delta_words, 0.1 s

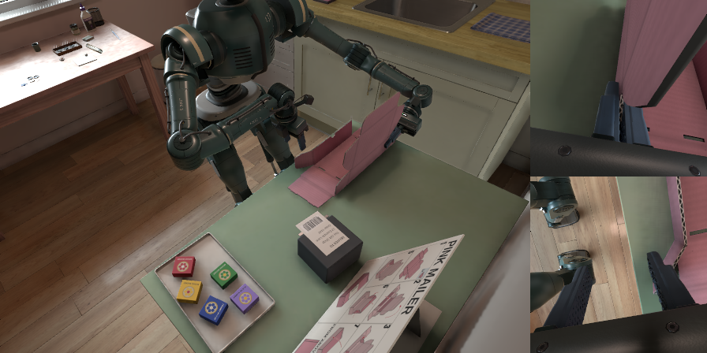R 50 713 856, 19 96 18, 71 -1 -71, 56. L 349 738 857, -66 42 -62, -70 -3 72, 2. Base. Camera 783, -5 71 70, 100 7 0

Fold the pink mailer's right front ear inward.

R left 13 down 36 near 7 tipaway 0 L down 1 tipaway 0 close 2 B500500500
